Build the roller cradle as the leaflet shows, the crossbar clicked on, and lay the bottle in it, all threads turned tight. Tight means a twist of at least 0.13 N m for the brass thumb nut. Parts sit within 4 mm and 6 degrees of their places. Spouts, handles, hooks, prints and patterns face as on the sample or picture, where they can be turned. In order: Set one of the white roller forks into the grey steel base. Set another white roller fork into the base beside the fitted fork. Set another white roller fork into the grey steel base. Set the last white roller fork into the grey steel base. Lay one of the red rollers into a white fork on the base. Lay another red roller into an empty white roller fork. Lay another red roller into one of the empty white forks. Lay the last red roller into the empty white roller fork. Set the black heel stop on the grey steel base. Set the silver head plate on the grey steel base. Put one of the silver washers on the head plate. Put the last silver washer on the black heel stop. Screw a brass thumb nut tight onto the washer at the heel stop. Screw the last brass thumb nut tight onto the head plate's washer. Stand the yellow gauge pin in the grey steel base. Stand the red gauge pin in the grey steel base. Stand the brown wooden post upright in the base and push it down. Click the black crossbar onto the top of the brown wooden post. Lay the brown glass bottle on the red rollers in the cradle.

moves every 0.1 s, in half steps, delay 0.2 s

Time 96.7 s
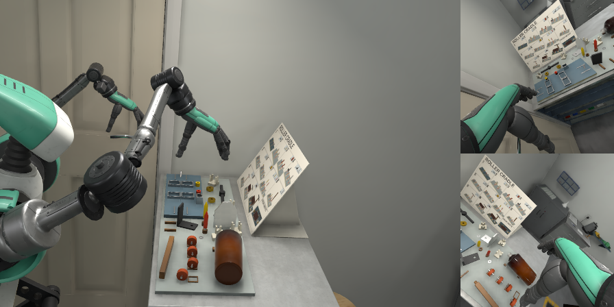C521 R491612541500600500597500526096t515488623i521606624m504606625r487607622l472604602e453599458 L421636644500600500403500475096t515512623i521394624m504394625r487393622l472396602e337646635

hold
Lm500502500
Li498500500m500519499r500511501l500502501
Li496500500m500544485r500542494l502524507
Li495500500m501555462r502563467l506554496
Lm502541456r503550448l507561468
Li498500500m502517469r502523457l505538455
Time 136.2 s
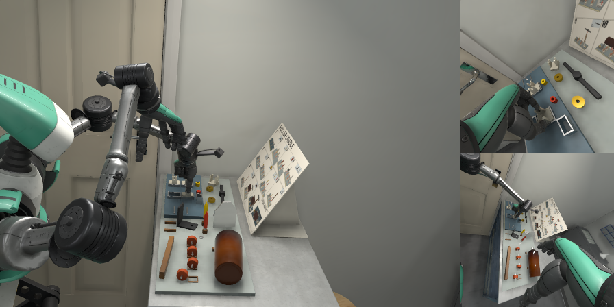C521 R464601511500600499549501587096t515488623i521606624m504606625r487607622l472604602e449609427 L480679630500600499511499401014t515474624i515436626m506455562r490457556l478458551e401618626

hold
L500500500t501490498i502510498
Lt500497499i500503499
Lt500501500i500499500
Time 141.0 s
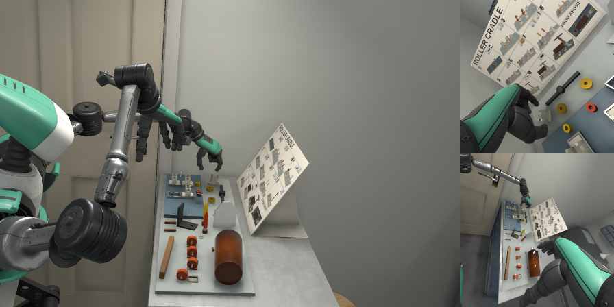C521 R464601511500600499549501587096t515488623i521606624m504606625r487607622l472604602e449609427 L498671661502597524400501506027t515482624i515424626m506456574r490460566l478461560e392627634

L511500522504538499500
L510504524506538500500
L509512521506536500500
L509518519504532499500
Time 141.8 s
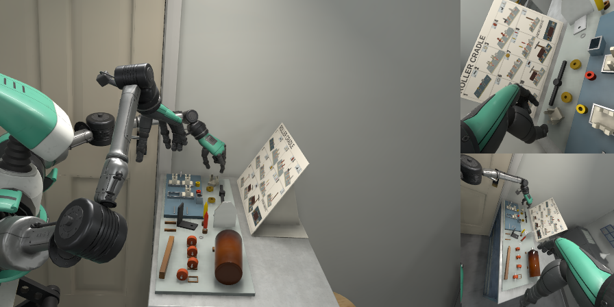C521 R464601511500600499550501587096t515488623i521606624m504606625r487607622l472604602e449609427 L502675668515595526412501547027t515482624i515424626m506456574r490460566l478461560e403633629

hold
L500498500
hold
hold
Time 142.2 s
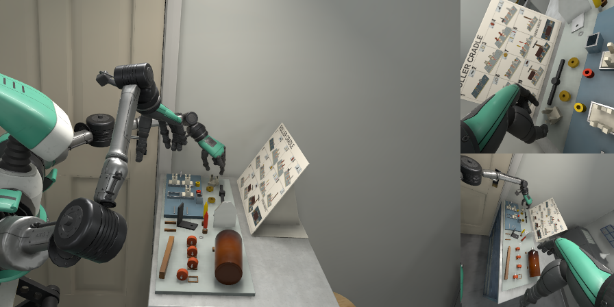C521 R464601511500600499549501587096t515488623i521606624m504606625r487607622l472604602e449609427 L502676668515595526412501547027t515482624i515424626m506456574r490460566l478461560e403633629

hold
L499512502
L499526502
L500532500
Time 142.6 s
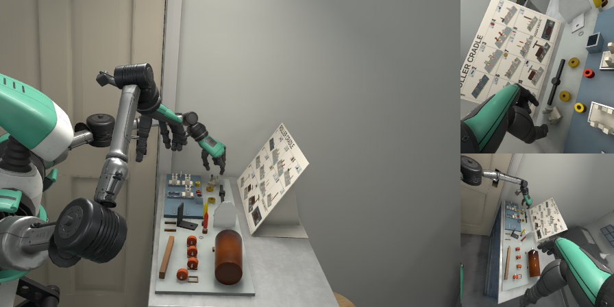C521 R464601511500600499549501587096t515488623i521606624m504606625r487607622l472604602e449609427 L502677668515595526412501547027t515482624i515424626m506456574r490460566l478461560e403634629

L500526500
L500514500501500498500
hold
hold
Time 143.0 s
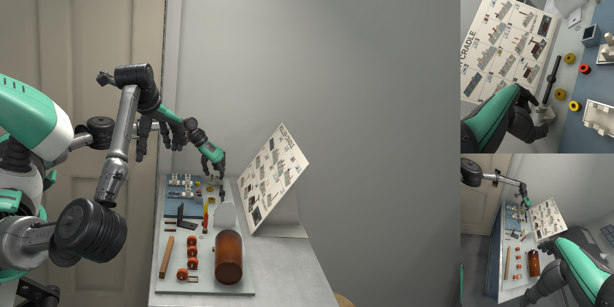C521 R464601511500600499549501587096t515488623i521606624m504606625r487607622l472604602e449609427 L502682668515595526412501547027t515482624i515424626m506456574r490460566l478461560e403636629

hold
Lt500498500i500504499
Lt500495500i500506499
Li500505500
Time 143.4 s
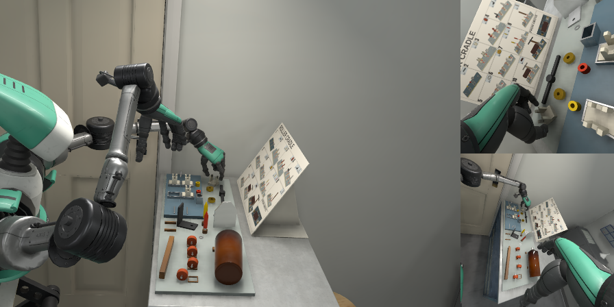C521 R464601511500600499549501587096t515488623i521606624m504606625r487607622l472604602e449609427 L502682668515595526412501547026t515482624i515425626m506456574r490460566l478461560e403636629

Lt500496500i500504500
Lt500497500i500504500
Lt500497500i500505500
Lt500496500i500504500
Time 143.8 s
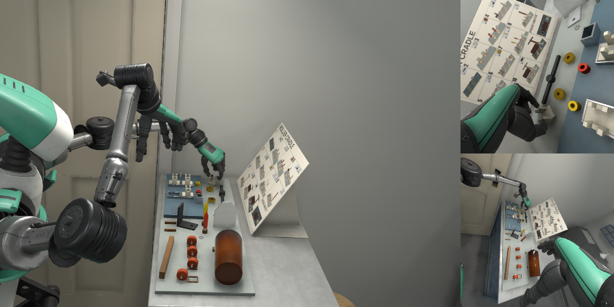C521 R464601511500600499549501587096t515488623i521606624m504606625r487607622l472604602e449609427 L502682668515595526412501547018t515477624i515430625m506456574r490460566l478461560e403636629

Lt500496500i500504500
Lt499500500i500501500
Lt500496499i501506499m500500499r500500499l501500499
Lt500491498i501510497m500500497r500500497l501500497
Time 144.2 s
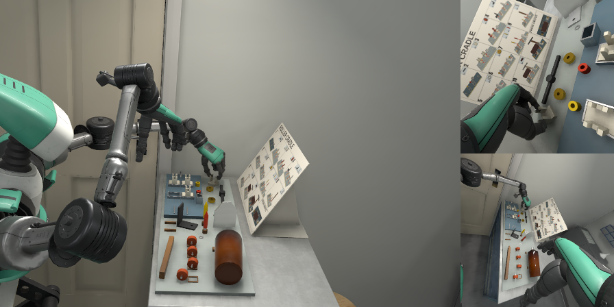C521 R464601511500600499549501587096t515488623i521606624m504606625r487607622l472604602e449609427 L502682668515595526412501547015t515475625i515433626m506456574r490460566l478461560e403636629

Lt501487497i501513496
Li501511497m500500497r500500497l501500497
Lt501486497i502511497m500500497r500500497l501500497
Lt501487497m500500497
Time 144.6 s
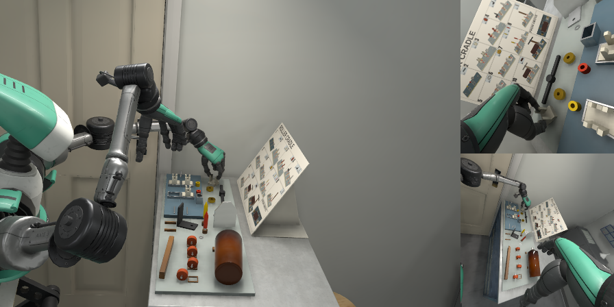C521 R464601511500600499549501587096t515488623i521606624m504606625r487607622l472604602e449609427 L502682668515595526412501547013t515474624i515435625m507456571r490460563l479461557e403636629

Li502512497m500500497r500500497l500500498
Lm500500497r500500497l500500498
L500498500
L500488500m500500497r500499498l500499498
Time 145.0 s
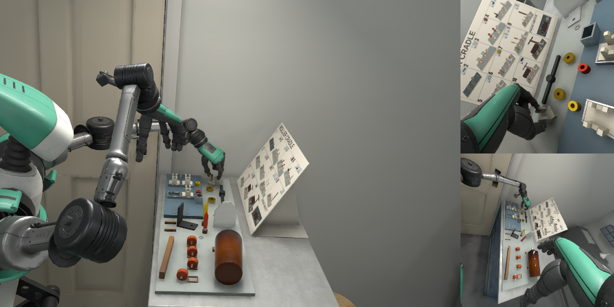C521 R464601511500600499549501587096t515488623i521606624m504606625r487607622l472604602e449609427 L502682668515595526412501547013t515473624i515435625m507456567r491460559l479461554e403636629

L499472498
L494448492500504500500
L485432486500510500500m500499498r499499499l500499499
L473436470500522500500e467470514
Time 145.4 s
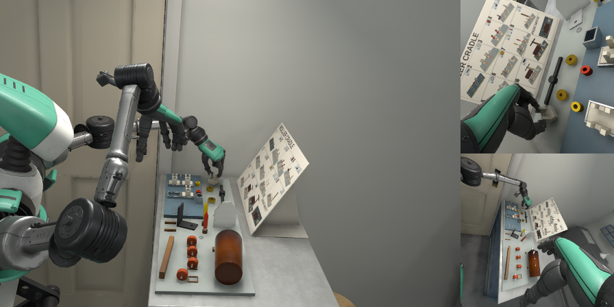C521 R464601511500600499549501587096t515488623i521606624m504606625r487607622l472604602e449609427 L502677668516595526412501548013t515473624i515435625m507456564r491459557l479460552e402634629

L458454455500532500500
L452474447499538502500r500499499l500499499
L451486445499540502500
L451496443499540502500
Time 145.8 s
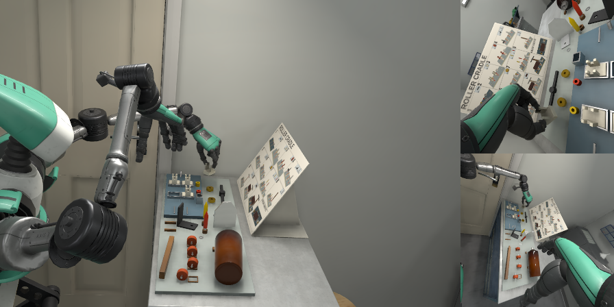C521 R464601511500600499549501587096t515488623i521606624m504606625r487607622l472604602e449609427 L494666660521595523424501565014t515473624i515435625m507455563r490458556l478459551e393630634

L453500444498540499500
L453502444498540501500
L451502445498540501500
L451502445499540502500
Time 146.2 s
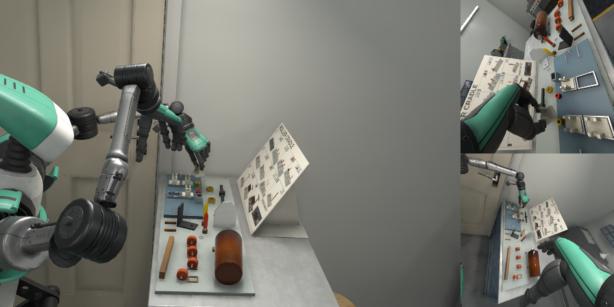C521 R464601511500600499549501587096t515488623i521606624m504606625r487607622l472604602e449609427 L485666648527595517445501584014t515473624i515435625m507455563r490458556l478458551e384632637

L451500445500540500500
L453502444498540501500e472500505
L455506446498538501500
L459520452499534502500
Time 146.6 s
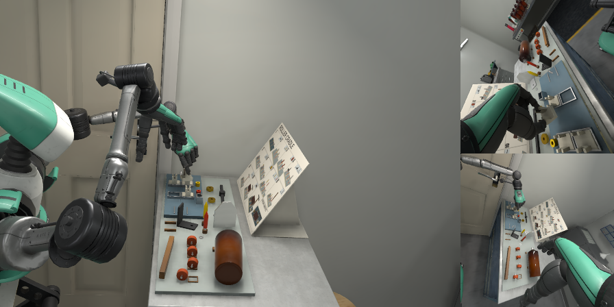C521 R464601511500600499549501587096t515488623i521606624m504606625r487607622l472604602e449609427 L474666637530595509471500596014t515473624i515435625m507455563r490458556l478458551e377633639

L467532462499528502500
L481536478498516501500
L492530492498506499500
L499518498
